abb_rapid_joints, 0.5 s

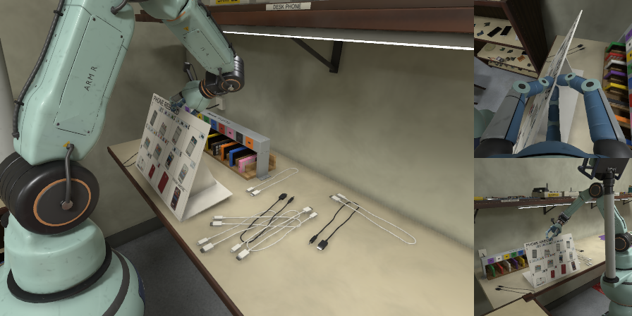R joints -14 17 108 60 73 -4, 359 308 272, -30 79 -53, 87 1 -49, 6, tips 0 -7 146, 12 7 144, -10 8 144. Torso joints 287. Base. Camera -1 -484 536, 54 70 -46, 79 -61 1
MoveAbsJ [-14.0,17.4,108.0,59.8,72.6,-4.5], vmax, fine, tool0;
g_MoveTo 6.1;
Set_thumb [0.0,-6.9,145.8];
Set_index [11.9,6.7,144.1];
Set_middle [-10.0,7.9,144.2];
Set_torso [287.3];
Set_base [0.0,0.0,0.0];

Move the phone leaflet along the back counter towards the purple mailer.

MoveAbsJ [-6.3,9.8,113.8,55.9,79.0,-6.4], vmax, fine, tool0;
g_MoveTo 2.4;
Set_thumb [0.0,4.0,139.9];
Set_index [12.6,0.9,143.0];
Set_middle [-10.9,-1.9,142.2];
Set_base [0.0,0.2,0.0];
